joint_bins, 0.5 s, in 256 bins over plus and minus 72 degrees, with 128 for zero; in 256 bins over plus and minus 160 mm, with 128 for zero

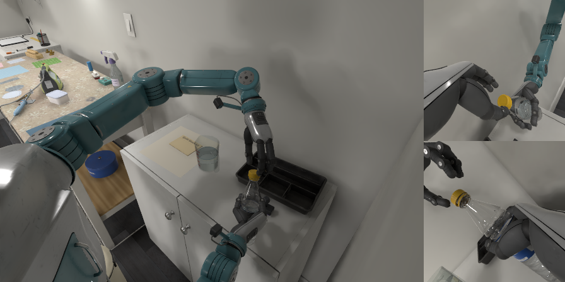R joints 48 -13 -60 61 -158 2 -87, 522 282 106, -7 100 -1, 100 7 0, 8, tips 15 34 121, 20 63 122, 4 51 122. L joints 114 60 -99 77 144 -72 -59, 538 278 234, -7 -28 -96, -31 92 -25, 47, tips 15 -17 125, 21 -78 125, 4 -79 125. Torso joints 239. Camera 426 -170 655, 0 80 -60, 100 -3 -3

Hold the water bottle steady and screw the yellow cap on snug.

128 128 128 126 132 127 124 1 128 128 128 128 128 128 128 128 128 128 135 122 142 121 148 148 109 127 135 129 128 125 129 128 128 129 130
